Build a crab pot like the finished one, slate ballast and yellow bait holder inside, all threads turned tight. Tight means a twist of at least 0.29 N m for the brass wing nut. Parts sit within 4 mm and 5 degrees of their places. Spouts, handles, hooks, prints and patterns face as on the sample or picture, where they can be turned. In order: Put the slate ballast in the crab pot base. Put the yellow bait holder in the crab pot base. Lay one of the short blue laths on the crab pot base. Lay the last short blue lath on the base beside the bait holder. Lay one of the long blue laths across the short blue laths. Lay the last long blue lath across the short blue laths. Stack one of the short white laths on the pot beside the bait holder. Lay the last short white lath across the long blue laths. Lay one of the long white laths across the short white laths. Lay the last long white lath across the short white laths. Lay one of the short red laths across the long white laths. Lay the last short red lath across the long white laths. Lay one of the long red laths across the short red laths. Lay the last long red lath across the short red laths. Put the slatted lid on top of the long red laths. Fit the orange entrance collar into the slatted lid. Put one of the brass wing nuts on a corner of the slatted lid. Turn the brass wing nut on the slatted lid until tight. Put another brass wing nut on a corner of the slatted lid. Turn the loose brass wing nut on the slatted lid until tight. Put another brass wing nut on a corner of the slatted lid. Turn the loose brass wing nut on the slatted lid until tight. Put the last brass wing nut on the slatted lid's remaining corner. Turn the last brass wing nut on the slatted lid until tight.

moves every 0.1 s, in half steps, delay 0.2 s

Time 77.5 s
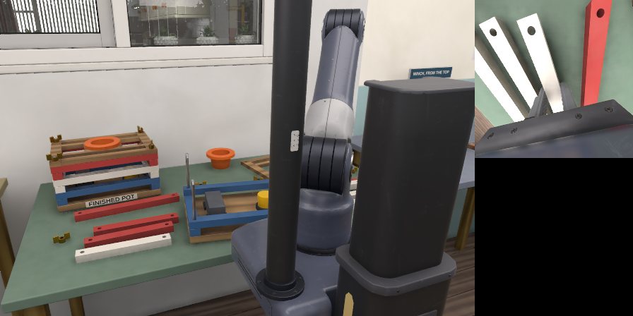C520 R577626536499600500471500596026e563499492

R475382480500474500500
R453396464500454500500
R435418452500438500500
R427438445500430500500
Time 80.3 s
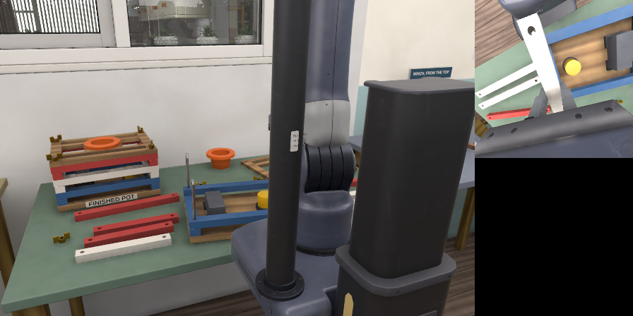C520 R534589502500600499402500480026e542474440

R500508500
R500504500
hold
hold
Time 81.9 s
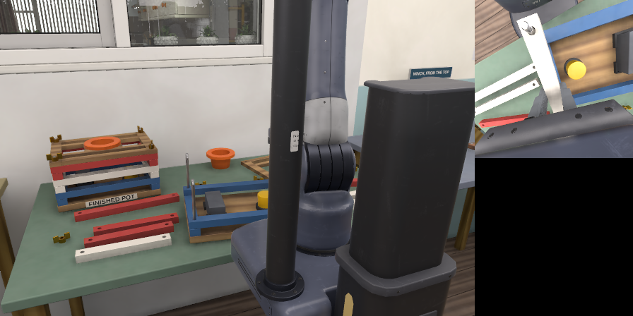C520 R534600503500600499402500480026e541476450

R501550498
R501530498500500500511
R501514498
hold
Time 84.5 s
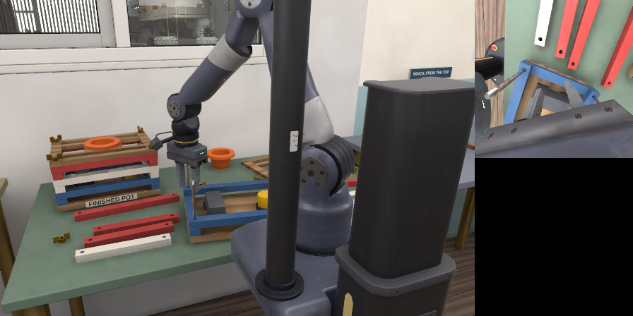C520 R464603482501600500421500562043e509482452

R401522422499540502500
R412520426499538502500
R423518432499534502500
R443512449499526502500
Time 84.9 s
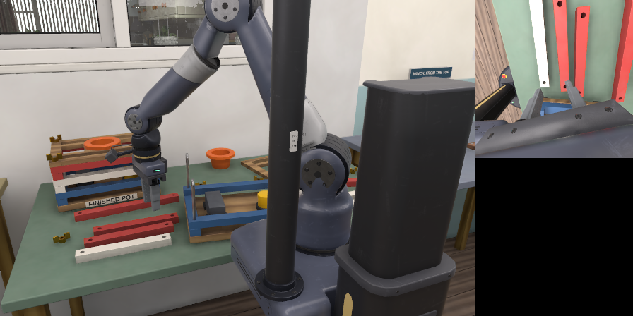C520 R440608463501600500447500585046e495489447

R465508468500516500500
R483504484
R496500495499502502500
hold
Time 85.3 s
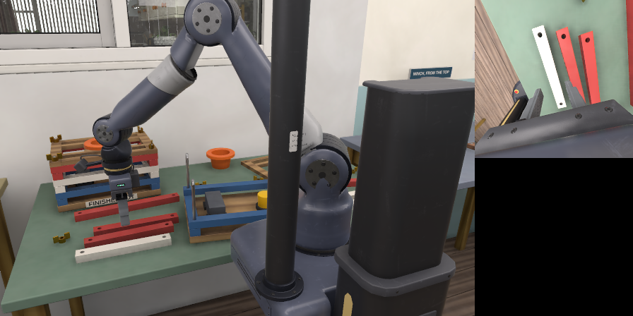C520 R428610453501600500463500593046e486494442

hold
R500514500
R500530500
R503552499
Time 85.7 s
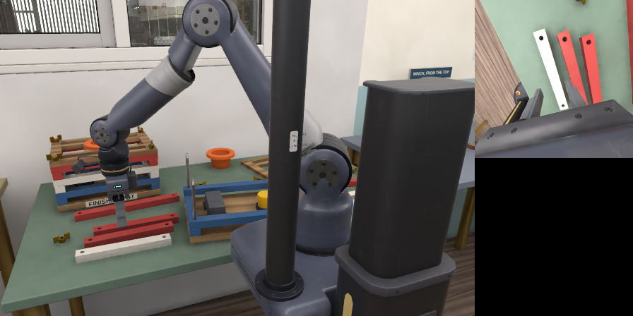C520 R426611451500600500465500594046e486494442

R503566499
R503568499
R502556501
R503544499
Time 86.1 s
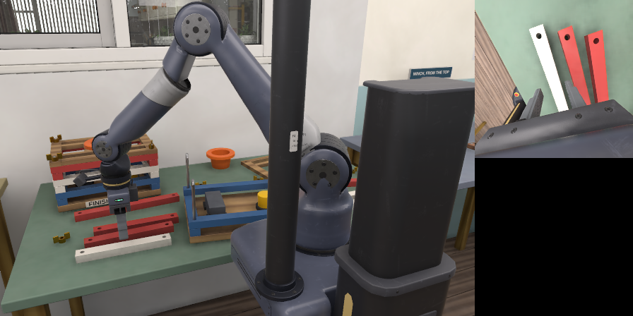C520 R426619451500600500465501594046e480499443

R502530501
R502514501
hold
R503498499
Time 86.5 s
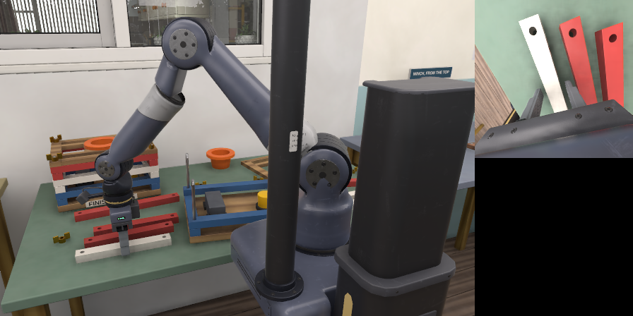C520 R426631451500600500465500594046e475505444

R503498499500500500460
R501500498500500500460
R500500500500500500460
R502498501500500500466
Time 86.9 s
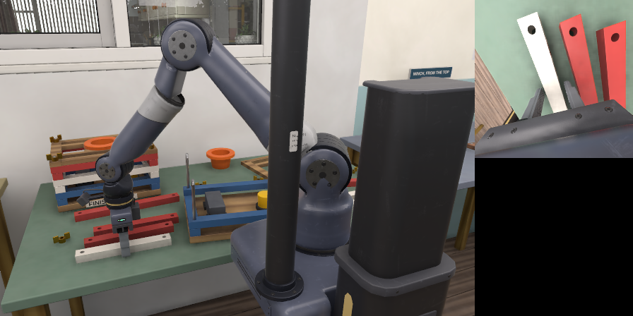C520 R426632451500600500465500594043e475505444

hold
hold
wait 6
R503480499
R502460501
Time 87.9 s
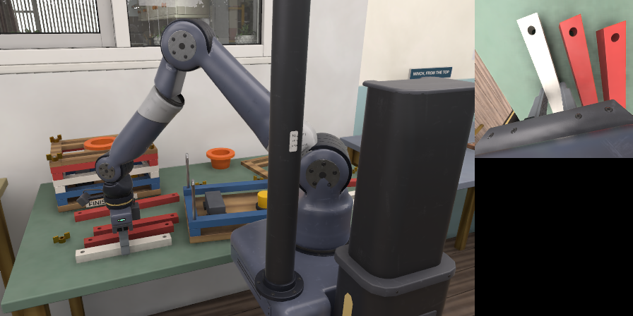C520 R426632451500600500465501594026e475505444

R500432500
R502404501500498500500
R511384508500490500500
R524384519500478500500
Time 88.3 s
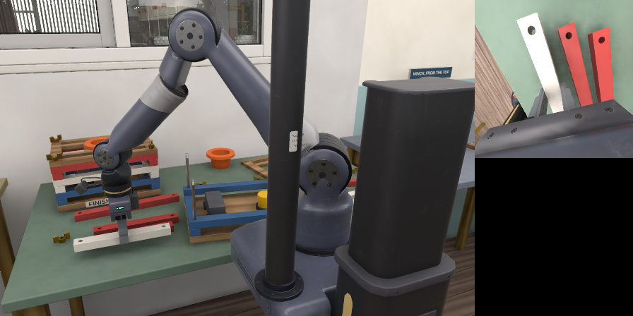C520 R426621451500600500465500594026e479501443

R541396538500458500500
R559414552500440500500
R569434562500432500500
R571448563501428498500
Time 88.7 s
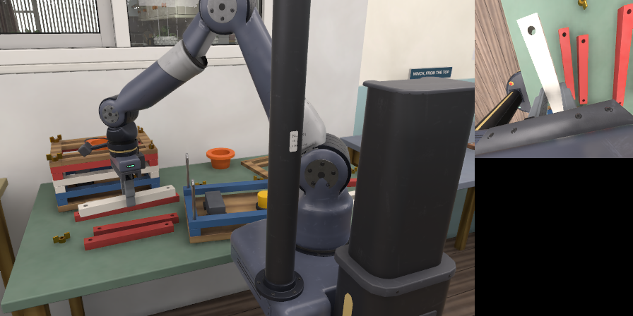C520 R432598457500600500444500583026e494488443

R571454563501426498500
R570454564500426500500
R572454565500426500500
R571458563503428499500
